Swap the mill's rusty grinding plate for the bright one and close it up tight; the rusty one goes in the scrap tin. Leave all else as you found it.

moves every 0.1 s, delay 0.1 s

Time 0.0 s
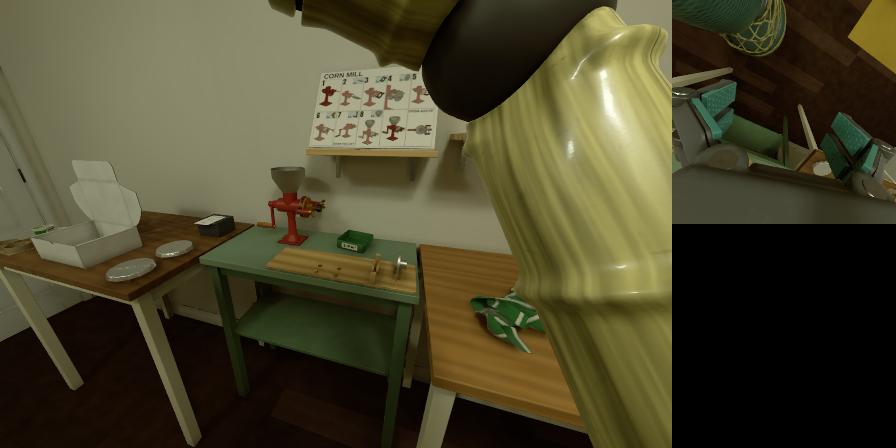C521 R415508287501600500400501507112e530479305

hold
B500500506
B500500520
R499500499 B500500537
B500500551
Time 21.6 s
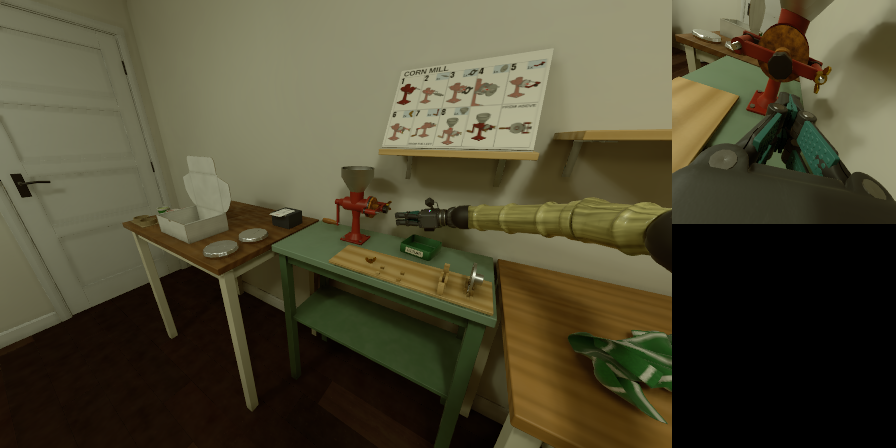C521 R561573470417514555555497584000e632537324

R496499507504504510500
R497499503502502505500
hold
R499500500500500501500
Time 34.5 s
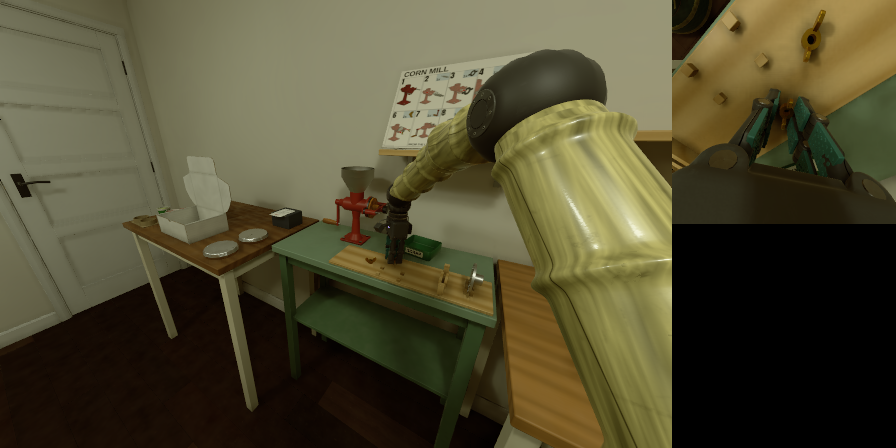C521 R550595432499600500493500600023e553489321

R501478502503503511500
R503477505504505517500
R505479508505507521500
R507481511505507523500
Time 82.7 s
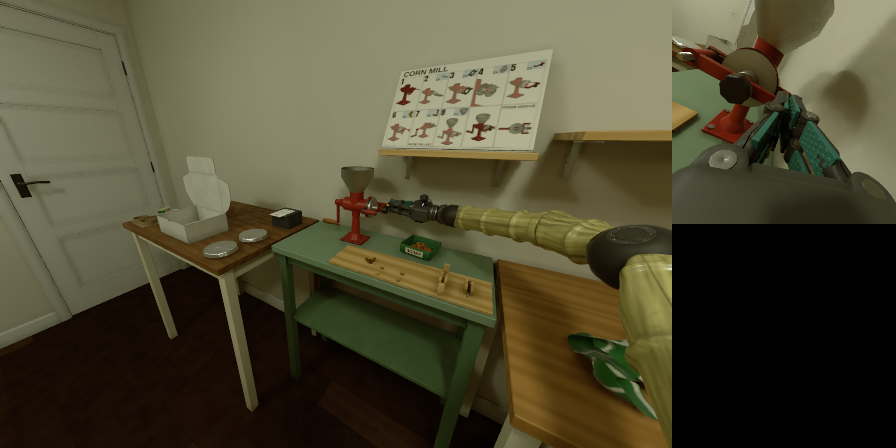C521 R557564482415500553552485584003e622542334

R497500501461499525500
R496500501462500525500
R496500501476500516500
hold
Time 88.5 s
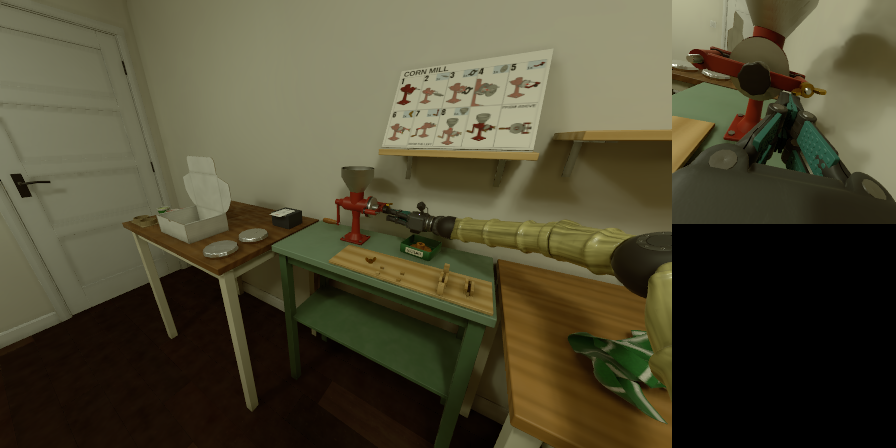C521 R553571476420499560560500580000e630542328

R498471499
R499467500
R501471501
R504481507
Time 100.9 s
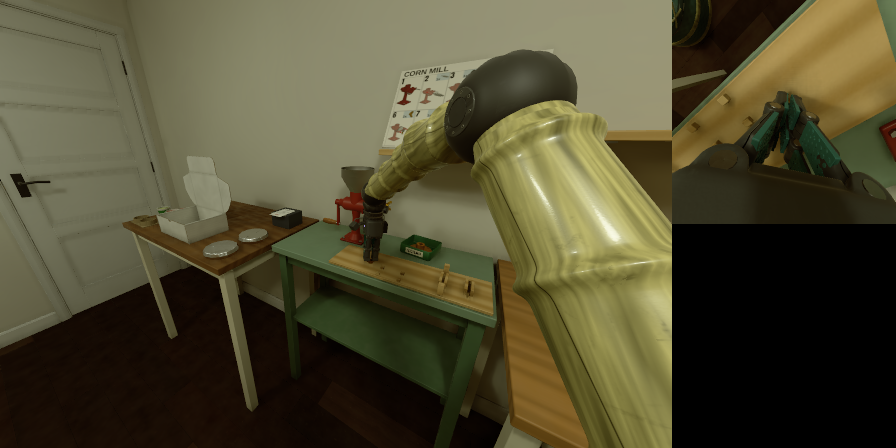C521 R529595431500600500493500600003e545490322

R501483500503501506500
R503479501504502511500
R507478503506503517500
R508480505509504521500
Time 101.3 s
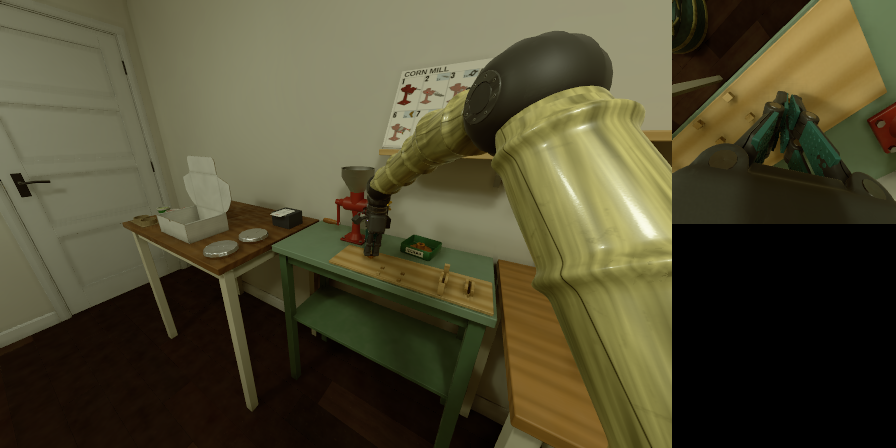C521 R530588431489599505496495600003e556486318

R512480507510504524500
R515479508510504524500e576504488
R518481511510504524500
R519481512510504524500
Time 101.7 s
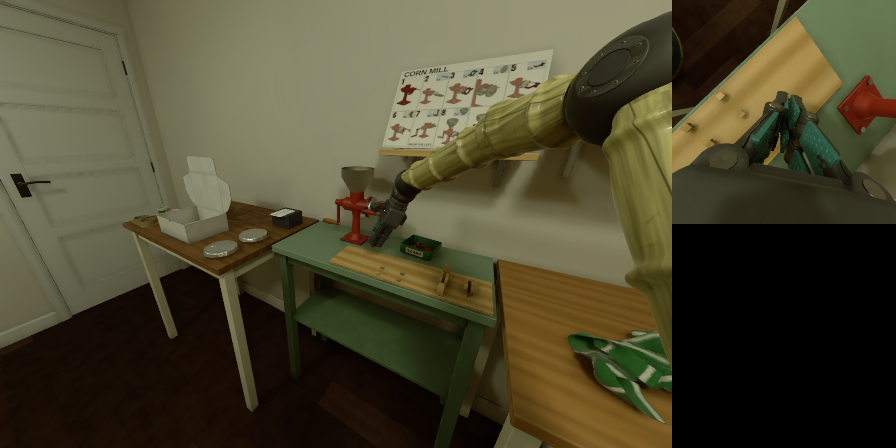C521 R535579435457588520506481598003e586487313

R520482512510504525500
R521482513510505525500
R520484513510505524500
R518485514510504524500
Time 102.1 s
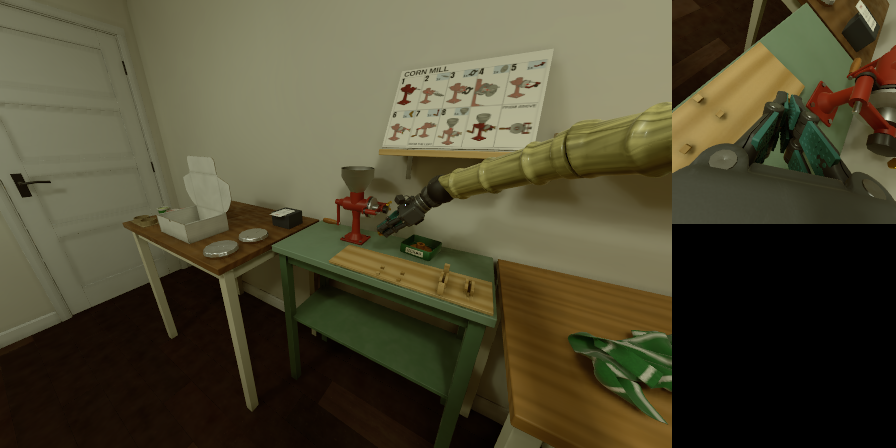C521 R543571440431564535521472594003e616499310

R515487514510504524500
R512488514510504525500
R507490513510504525500
R502492513510505524500
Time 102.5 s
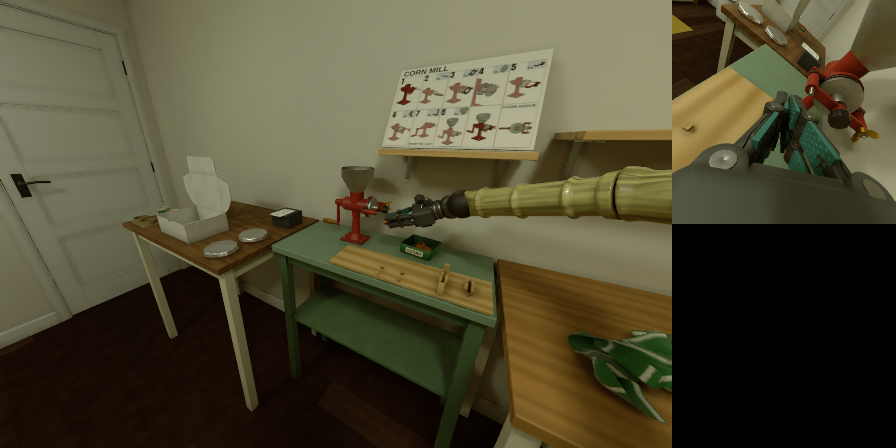C521 R548566446416531546537470588003e638523311

R497494512509504520500
R494496510507503516500
R492498507504502510500
R493500505502501505500
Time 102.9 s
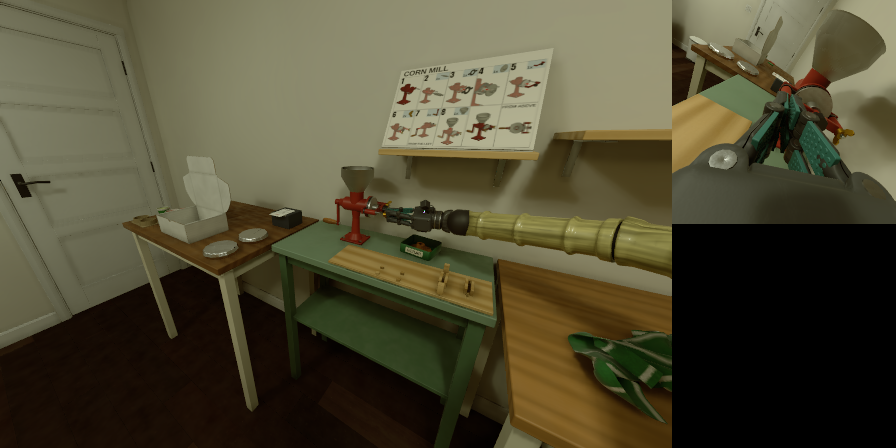C521 R547564451415503552549473583003e646543314

hold
hold
R499500500
hold
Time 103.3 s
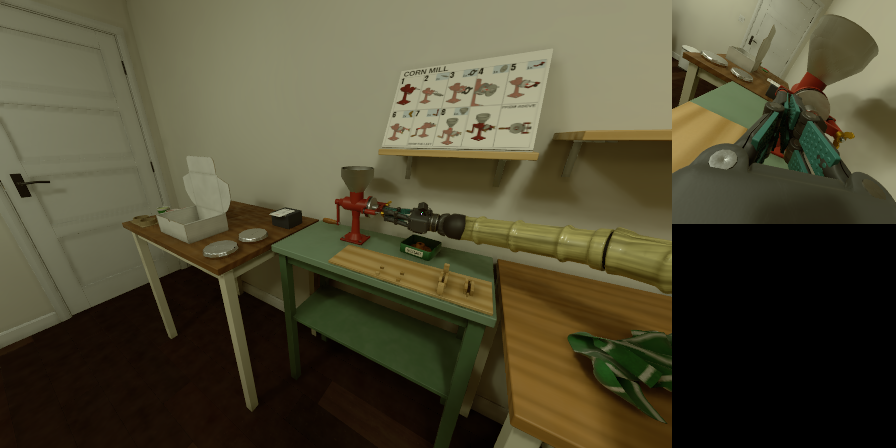C521 R546564452415500552550473582003e646544315

hold
hold
R499499499
hold
R499499500
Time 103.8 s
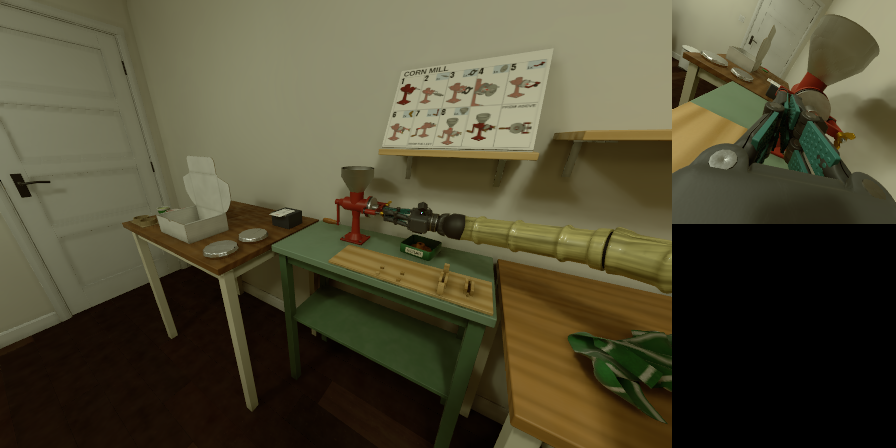C521 R545564452415500552550473582003e646544315

hold
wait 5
R497500501
R495501502500499499500
R494501503
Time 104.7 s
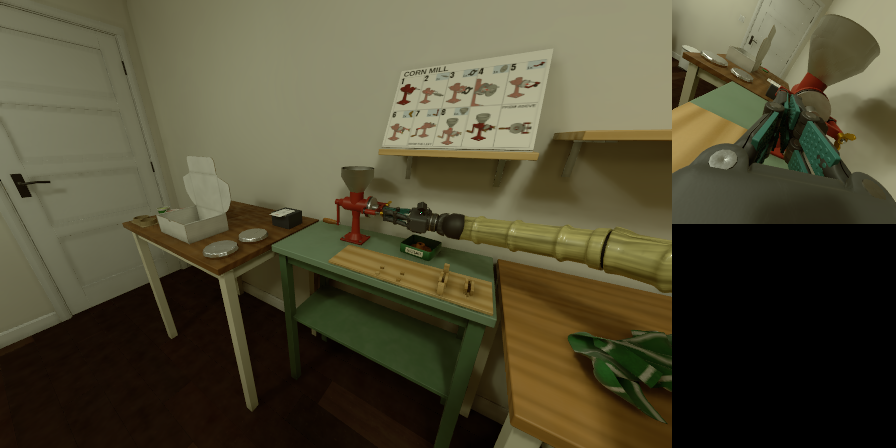C521 R544564453414500552550473582003e645544316

R495499503
R496498501
R498497500
R498498498
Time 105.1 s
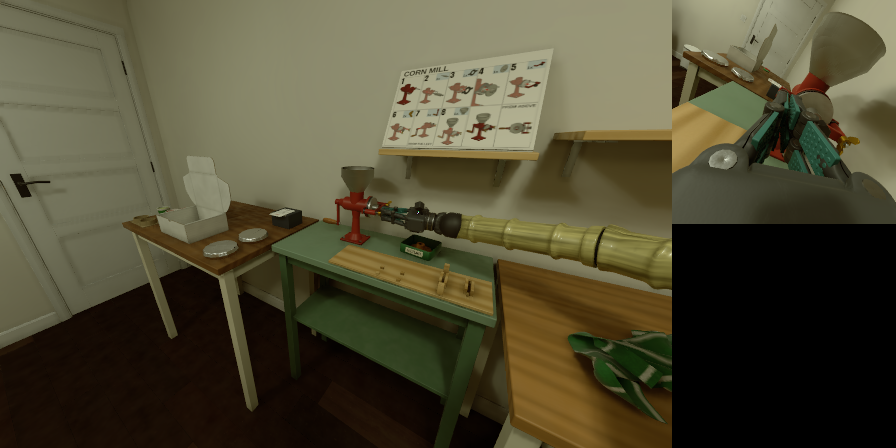C521 R543564454414501552549473583003e644543317

R498500498
R498501498
R498502499
R499502501
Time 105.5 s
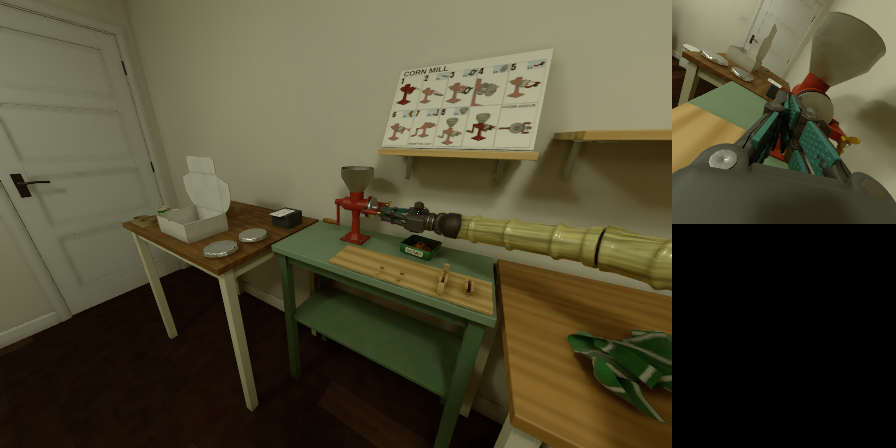C521 R543564453415500552550473582003e644544317

R500502502
R500500502
R500498502
R499498501
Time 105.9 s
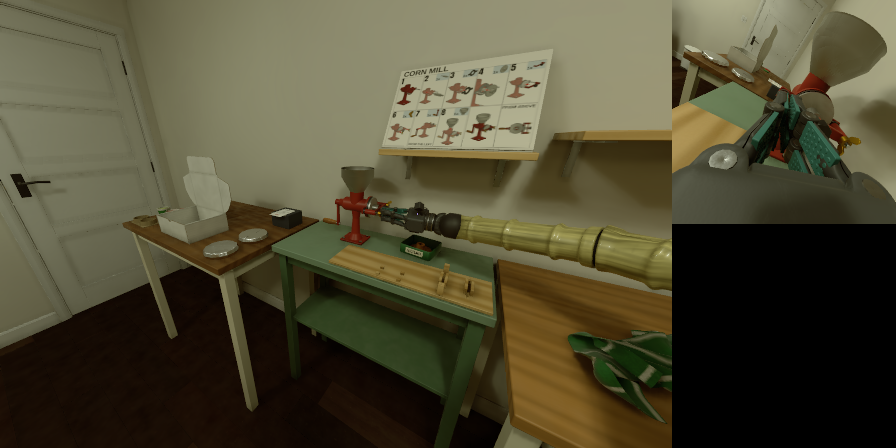C521 R543564454414500551549473583003e643544317

R499498499
R499499499
R498500500
R496501501
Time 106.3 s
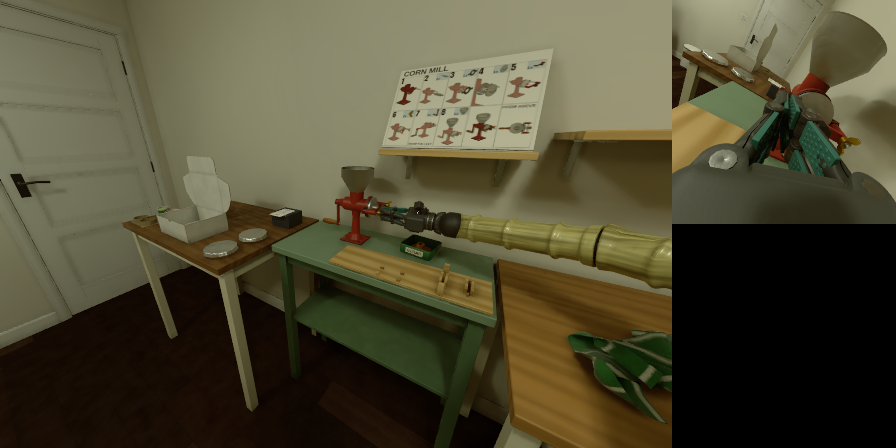C521 R543564454414501552549473583003e643544317

R494501503
R494500503
R495499502497500502500
R496500502483500511500
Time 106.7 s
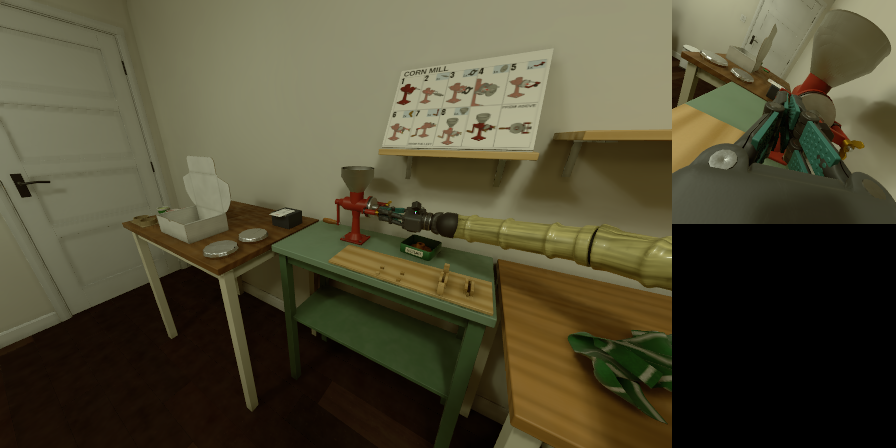C521 R541564455414500552550475583003e642544318

R496500502467500520500
R496500501460500525500e491484502
R496500501462500524500e491486502
R496500501476500515500e493490502
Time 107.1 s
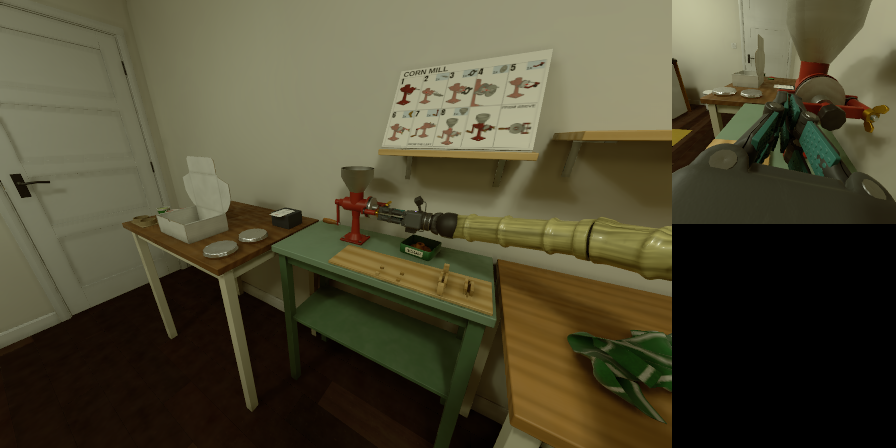C521 R541564455414500552548536580003e639537318

R496500501491500505500e496497502
Re498500502
hold
hold
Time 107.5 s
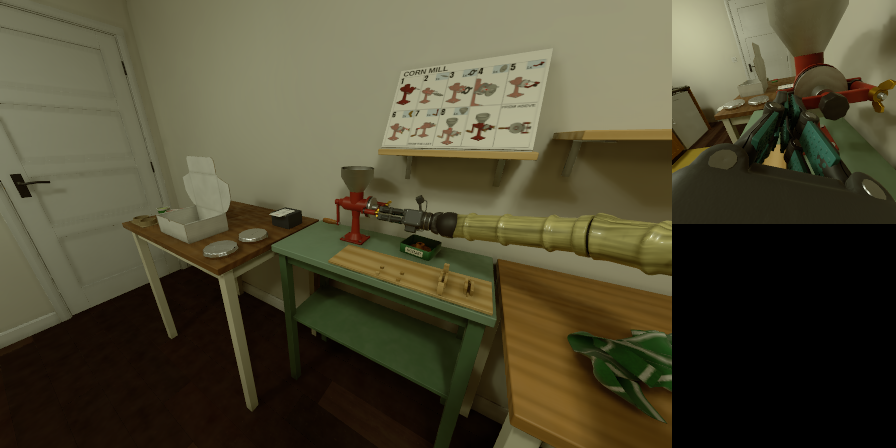C521 R541564455415500552547544577003e638536318

R497500500
R498500499500500500510
hold
R499500499
hold
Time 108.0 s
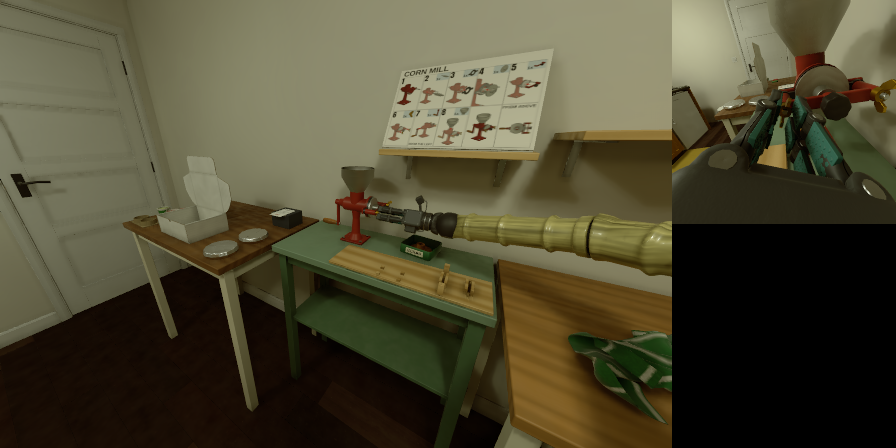C521 R541564455415500552547544577016e639536318

R501500499
R507500496
R510498492502500499500
R505490489513502492500
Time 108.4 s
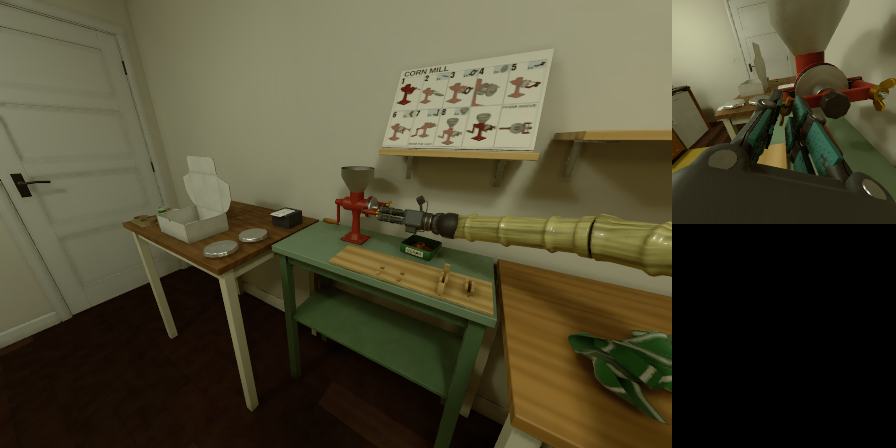C521 R543564454415500552547544577016e641537316

R496482487523505484484
R491480487524506483500
R490482490520505486500
R489490499512503492500
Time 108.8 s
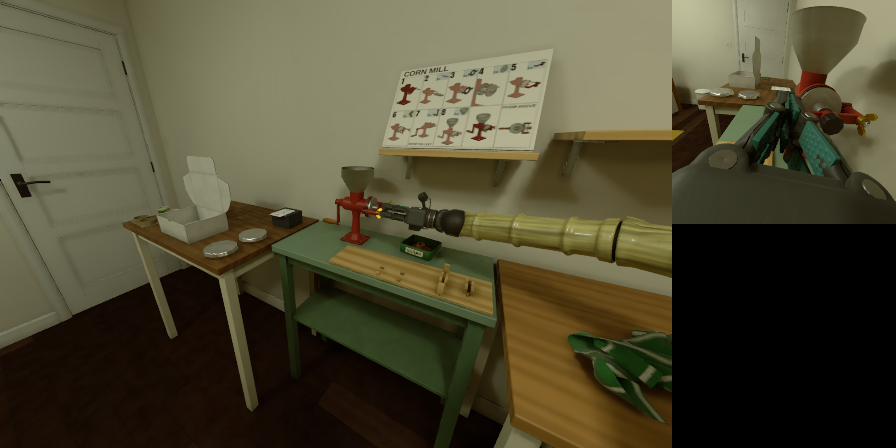C521 R542557449418500558558509581000e647539311

R489496506
R495499511
R504498514
R512499520
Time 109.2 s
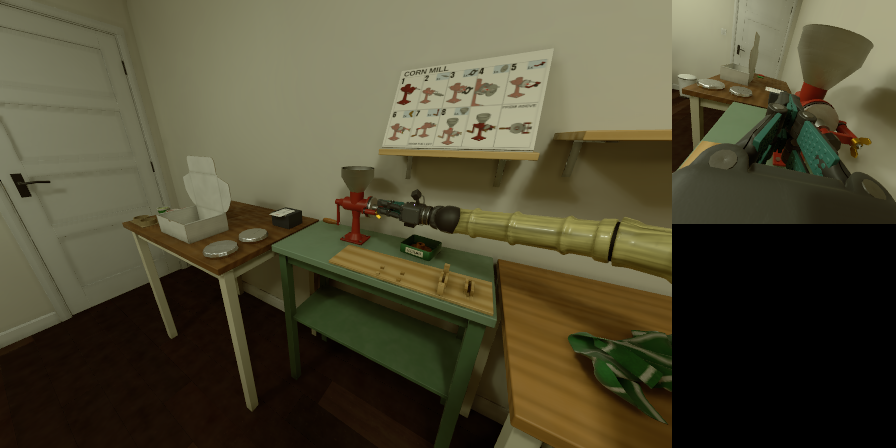C521 R539555452419500559559500581000e644539314

R514503524
R511510519
R505517509
R502523502
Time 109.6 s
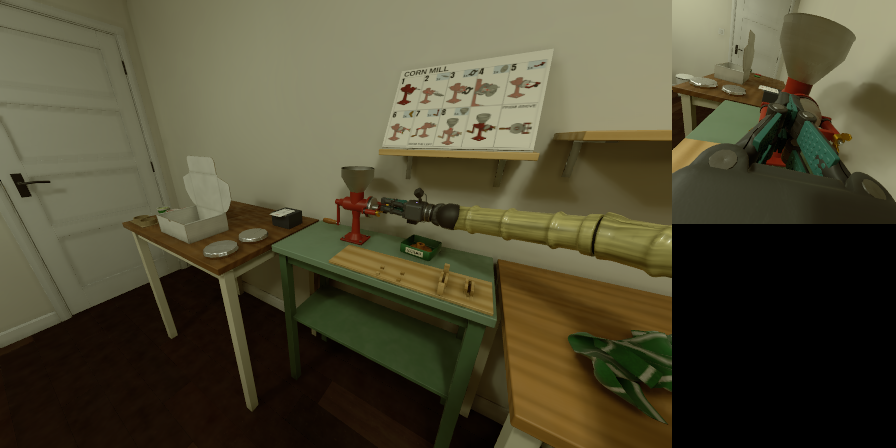C521 R544558460419500559559500581000e641540318

R501529501
R499533500
R498529498
R495518492
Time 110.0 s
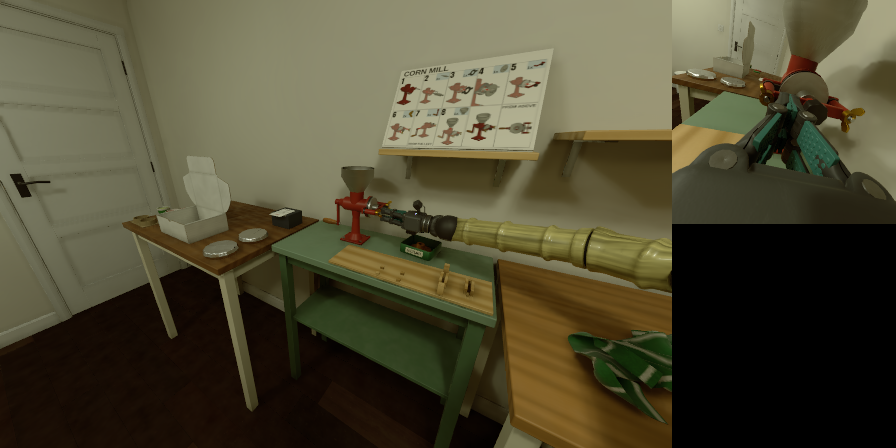C521 R544570460419500559559501581000e642548320

R491506485
R486500478500500499500
R484496475
R488489481
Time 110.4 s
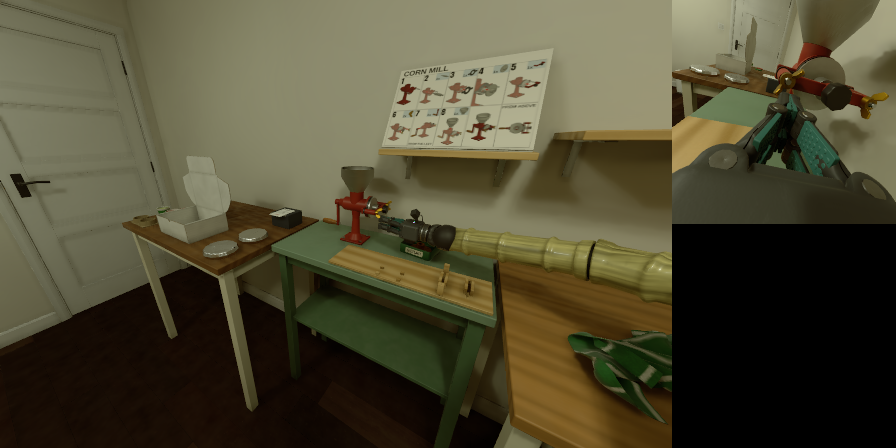C521 R540574453420500559559500580000e647551316

R494482491
R497476497
R497471499
R499468500
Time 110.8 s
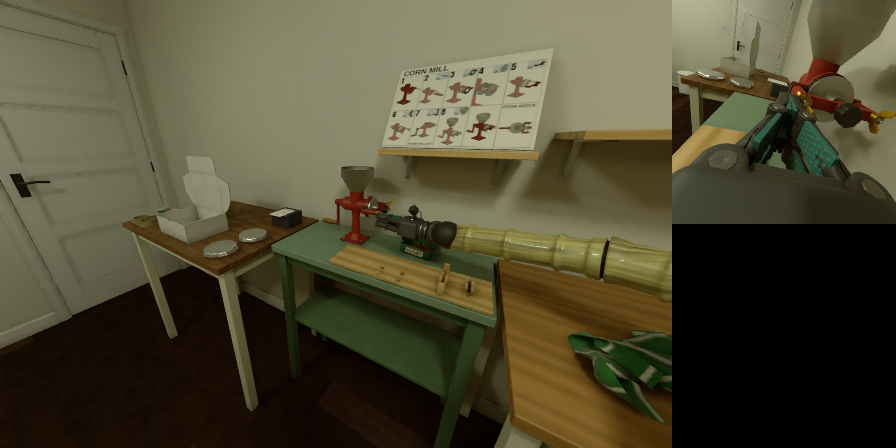C521 R538565449419500559559500581000e646544314

R500471502
R504482507
R508492513
R513500521
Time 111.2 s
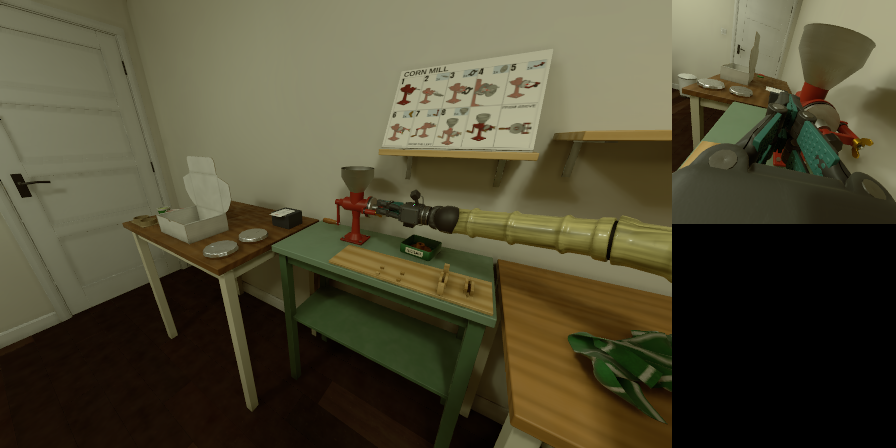C521 R539555452419500559559500581000e643537314

R515504525
R511511519
R504517508
R501523502
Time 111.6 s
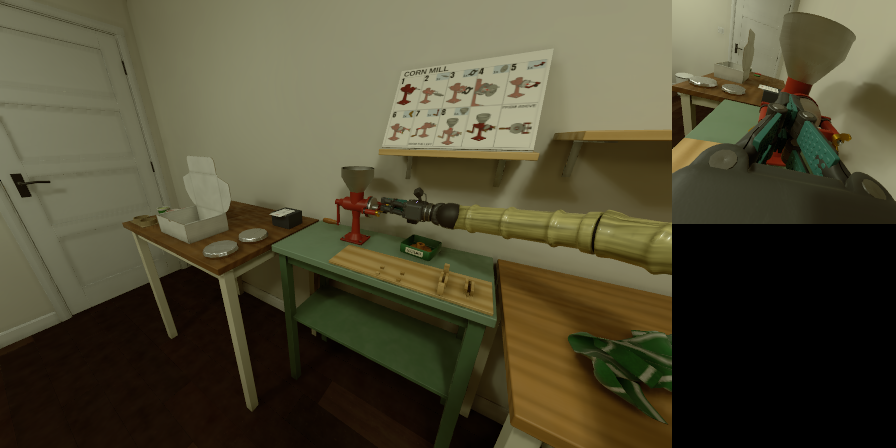C521 R543558460419500559559500581000e640539318

R501529501
R499533500
R498529498
R495517492
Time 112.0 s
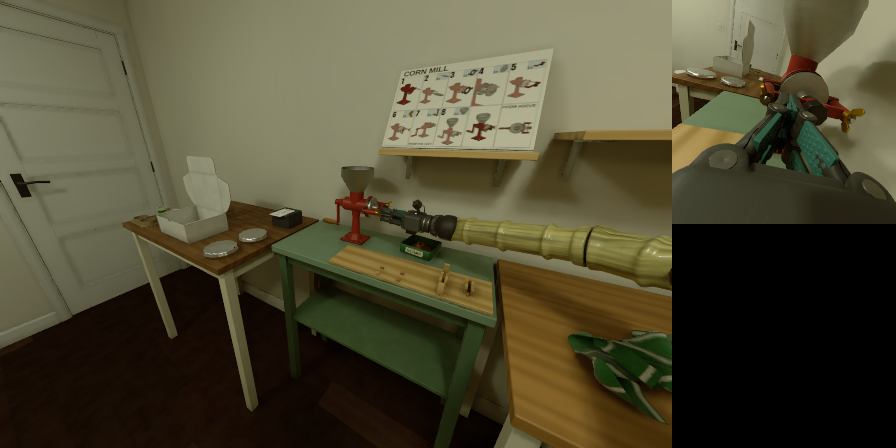C521 R544570460419500559559500581000e642547320

R491507486
R486501479
R483497475e512507490
R488489481
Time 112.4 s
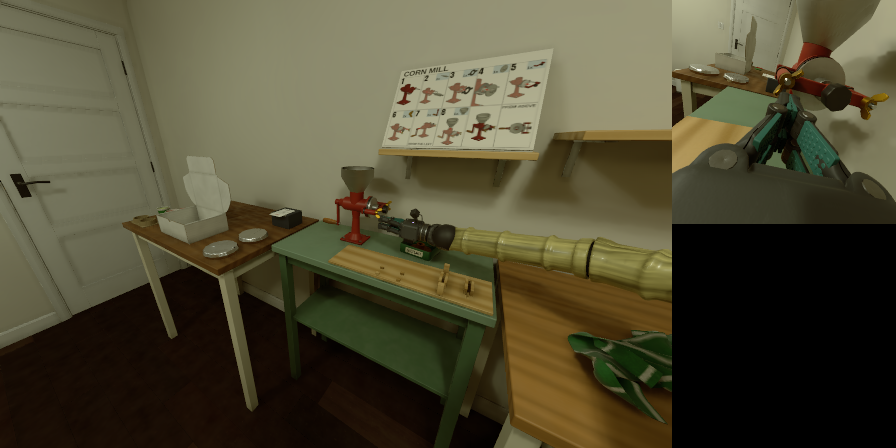C521 R539574453420500559559501580000e646550316

R495482491
R497475497
R497471499
R499468500
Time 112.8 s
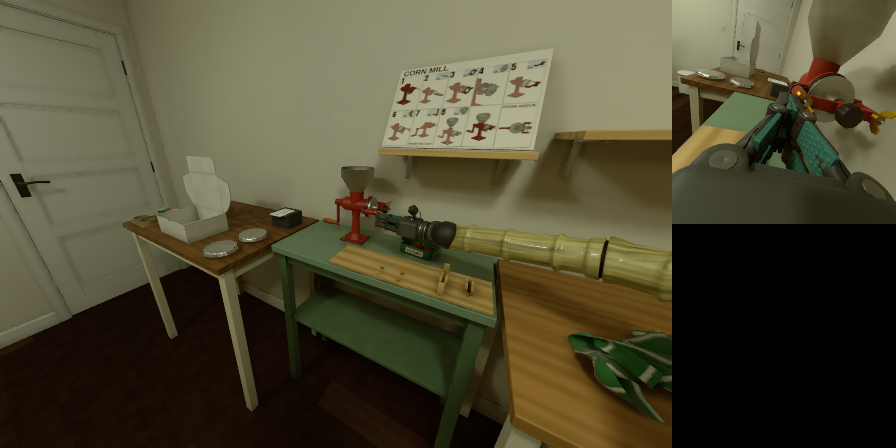C521 R537565449419500559559500581000e646544314

R500471502
R504481507
R508492513
R513500521
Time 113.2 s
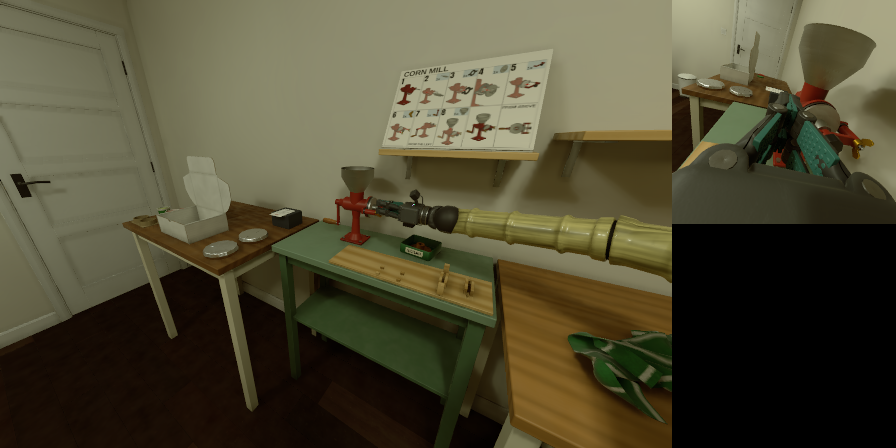C521 R538555452419500559559500581000e643537314

R515504525
R511511519
R504518509
R502523502
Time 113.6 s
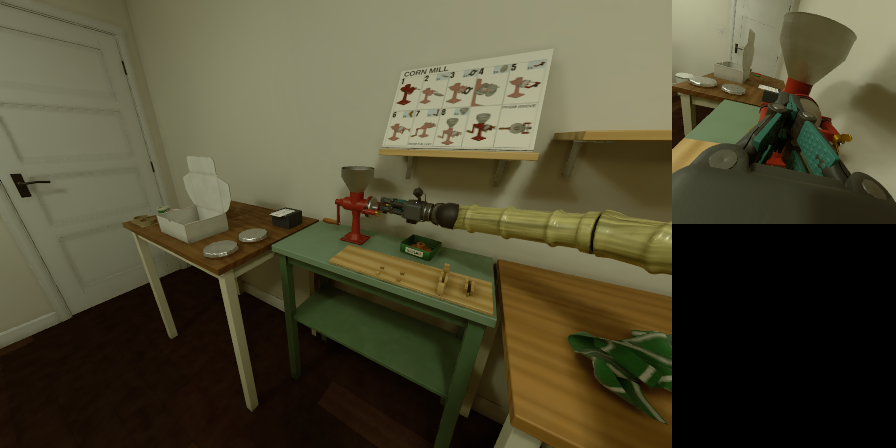C521 R543558460419500559559500581000e640539318

R501529501
R499532500
R498529498
R495518492
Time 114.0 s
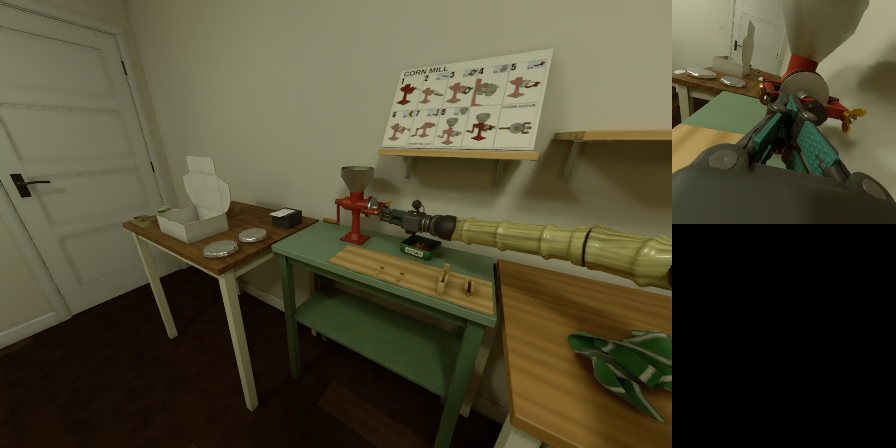C521 R543570460419500559559500581000e642547320

R491507485
R486500478
R484496475
R487490481
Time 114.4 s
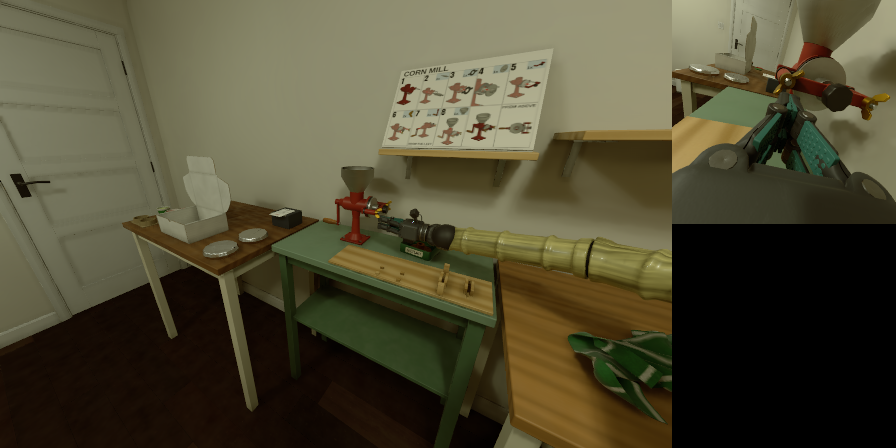C521 R539573453420500559559501580000e646550317

R494482491
R497476497
R499473498
R504481497
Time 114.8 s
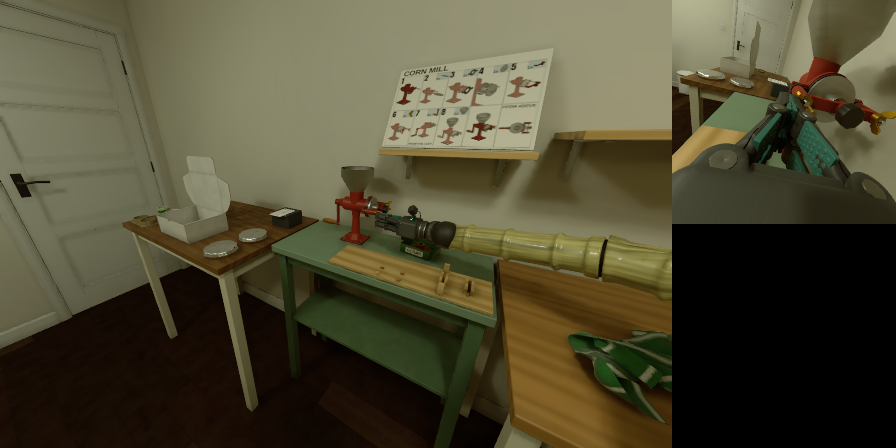C521 R537565449419500559559500581000e646544314

R509495496502499498500
R513503503513497491500
R513504511525495483526
R507505514530495480500
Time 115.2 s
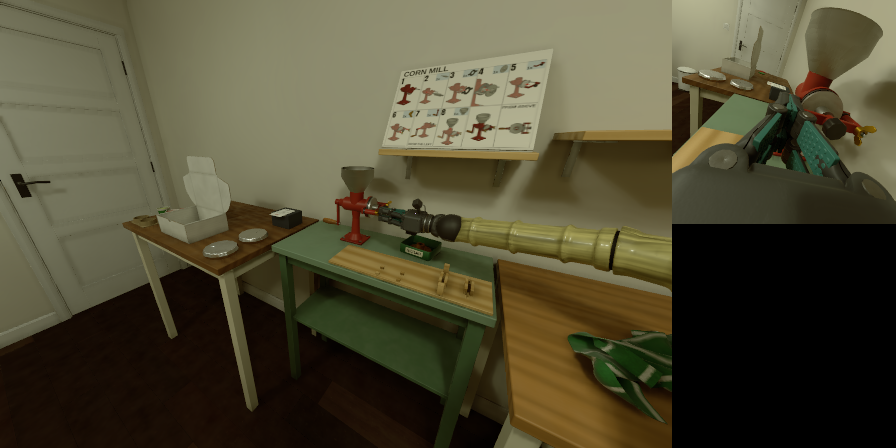C521 R541563450418500557556484581000e646544314

R501503511529495480500
R496501508518497488500
R492500506506499496474
R493500503
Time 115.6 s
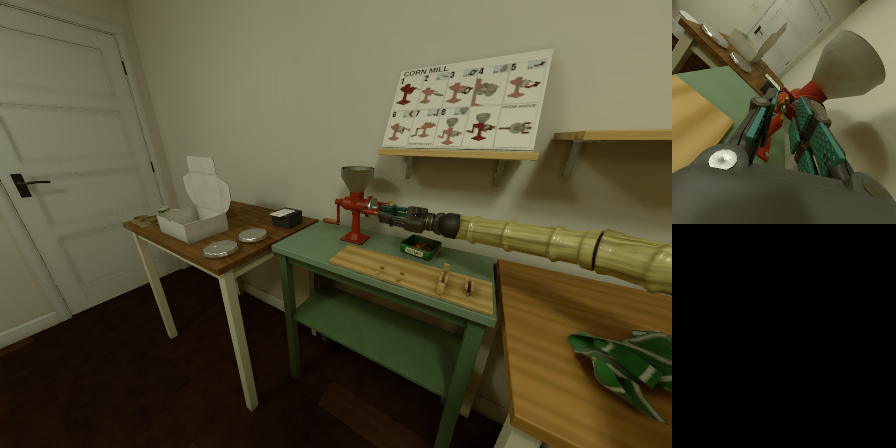C521 R542564455414500551543446572026e643547318

R497499501
hold
hold
hold
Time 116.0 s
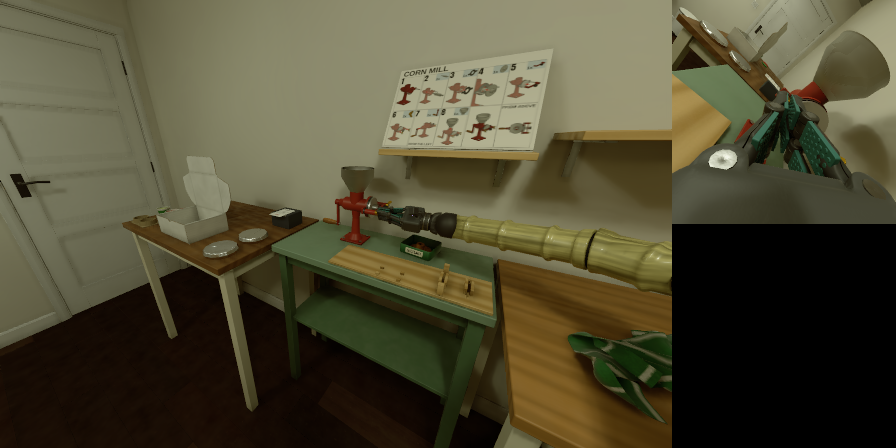C521 R540564455414500552543446572003e643547319

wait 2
R499499499490500507500e500498499
R499499499479500513500
R499499499476500515500
R499499499479500513500
